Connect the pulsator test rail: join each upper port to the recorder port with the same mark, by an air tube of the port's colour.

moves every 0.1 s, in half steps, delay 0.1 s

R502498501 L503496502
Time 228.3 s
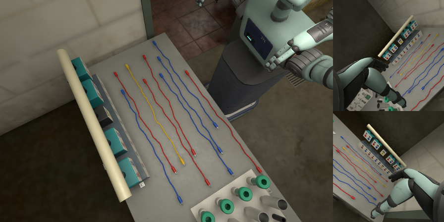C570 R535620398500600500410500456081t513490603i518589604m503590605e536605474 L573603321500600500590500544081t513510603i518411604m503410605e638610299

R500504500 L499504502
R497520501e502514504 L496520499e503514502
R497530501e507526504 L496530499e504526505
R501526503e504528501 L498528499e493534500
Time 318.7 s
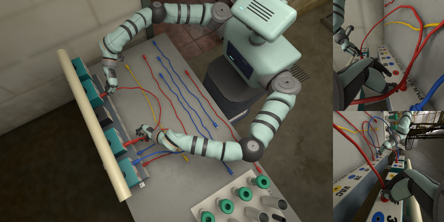C570 R426680334444572459550490414000t516532603i515547605m506537553e482660427 L460709290436571471549510414011t513477604i513444605m505464562e569668270

R481504492
R495504497t498514494i501485493m500500502
R508502503t497501499i499498498m500500505e501490517 Lt500501500
R509500504t497492501i498508501m500498507
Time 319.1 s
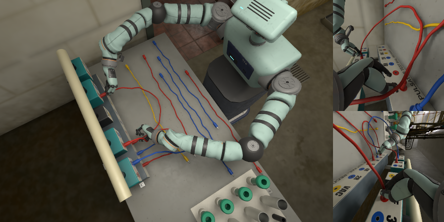C570 R427680335443571459550490414000t515532603i514547604m506538554e482659429 L460709290436571472549510414011t513477604i513444605m505464562e569668270

R509496504t498490501i499509501m500499507
R511494505t498490501i499510501
R511486505t499495500i499505500 Lt500501501
R509474504t500499500i500501500m500500502
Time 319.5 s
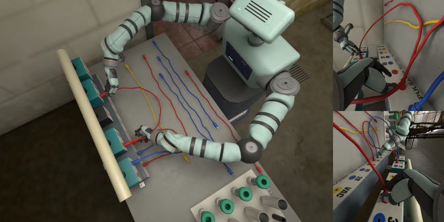C570 R427681335443571459550490414010t513523604i513555605m506536561e482658431 L459710289436571472550510414011t513477604i513444605m505464562e569667270

R509464504
R507462504
R505464503
R506478502 Lt500499499
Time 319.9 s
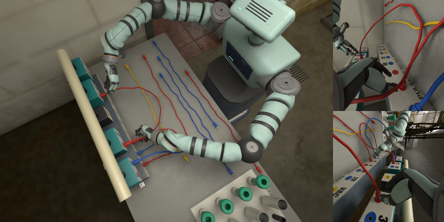C570 R429674336443571459550490414012t513522604i513557605m506536563e482655432 L460709290436571472549510414012t513478605i513444605m505464562e569667270

R504490501
hold
hold
R516492508 L509484504
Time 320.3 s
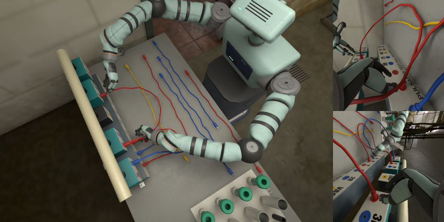C570 R429672336443571459550490414012t513522604i513556605m506536563e482654431 L460709290436571472549510414011t513477604i513444605m505464562e569667270

R531486518 L517468507
R551478531 L526446512t499501500
R566474538e512476558 L534428517
R561476535e513476549 L537414517
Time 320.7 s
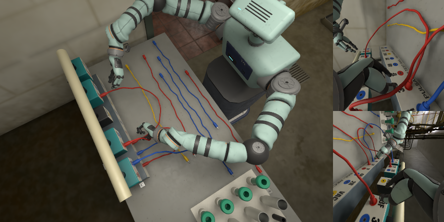C570 R437669340443571459549490414012t513522604i513556605m506536563e483652439 L463701291436571471550510414011t513477604i513444605m505464562e572662268

R546482525e510486533 L533408515
R525490514 L528404511
L524400511e513454506
L520408510e509458508
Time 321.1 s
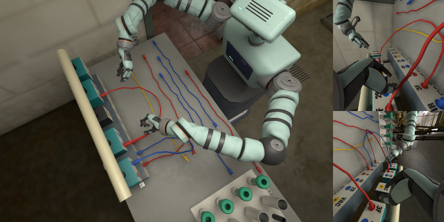C570 R445666345443571459549490414012t513522604i513556605m506536563e486647448 L470681294436571471550510414012t512478604i513444605m505464562e578650267

L517420511
R504496501 L512446508
L508472503
L504488501
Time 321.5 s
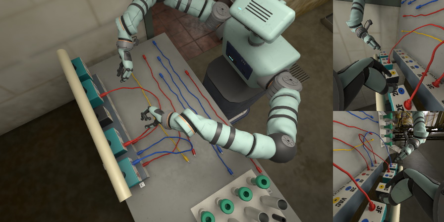C570 R445666345443571459550490414012t513522604i513556605m506536563e486647448 L473666296436571472549510414012t512478604i513444605m505464562e581641268

hold
hold
hold
hold
B496502500
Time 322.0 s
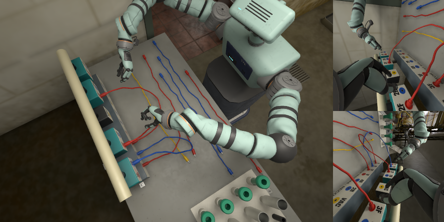C570 R445666345443571459550490414012t513522604i513556605m506536563e486647448 L473666296436571472549510414012t512478604i513444605m505464562e581641268

B486507499
B475512499
B472514499
B479510500
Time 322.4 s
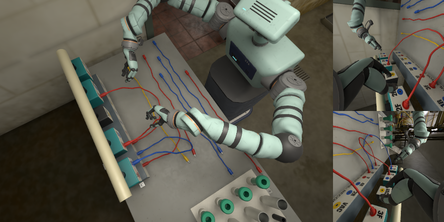C570 R455666346443571459549490414012t513522604i513556605m506536563e496647449 L483666297436571472549510413012t512478604i513444605m505464562e592641269

L500500500
hold
hold
hold
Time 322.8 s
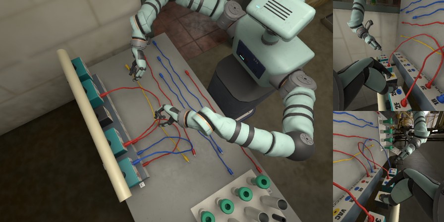C570 R456667346443572459549490414012t513522604i513556605m506536563e498648448 L484667297436572472549510414012t512478604i513444605m505464562e593642270

hold
hold
hold
hold
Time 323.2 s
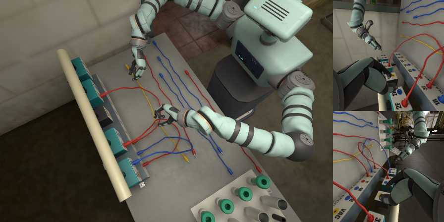C570 R458665346443571459550490414012t513522604i513556605m506536563e498647449 L486665297436571472549510414012t512478604i513444605m505464562e594641269

hold
hold
R503496509500506500500 L510496499500494500500
R501498517500514500500 L516498494500488500500
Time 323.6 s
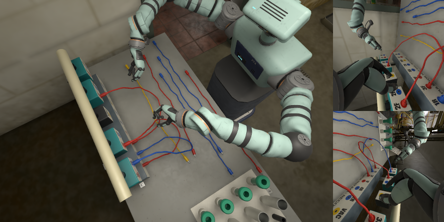C570 R456666347442571460548490413012t513522604i513556605m506536563e499647450 L485666297437572471551510415012t512478604i513444605m505464562e594641269

R494502527502522501500 L519502489498478499500
R486506536504530501500 L523506484497470498500
R483508541503536499500 L526508481498466496500
R484506542502538501500 L528508480499466497500
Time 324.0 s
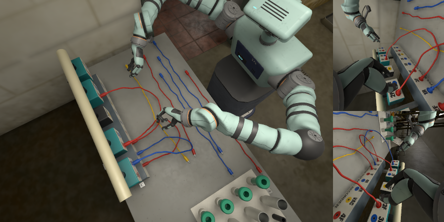C570 R453668355435572475528492404012t513522604i513556605m506536563e501644455 L490668293445572457567508427012t512478604i513444605m505464562e598634271

R486506543504538501500 L528508480499464497500
R484506542503538499500 L528508480499464497500e501478513
R483508541503536499500 L528508480498464499500
R481508543503538499500 L528506480498464499500
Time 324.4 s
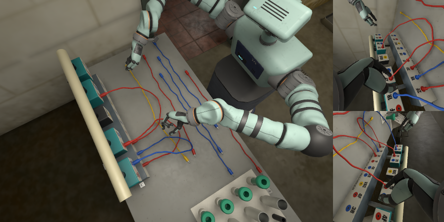C570 R449670363431572493503493400012t513522604i513556605m506536563e503641458 L495670288458572445583507444012t512478604i513444605m505464562e600630272

R484506542503538499500 L526506479498464496500
R484506542504538501500 L526508479498464496500
R483508541504538501500 L526508479499464497500
R483508541502538501500e499492490 L526506479498464499500
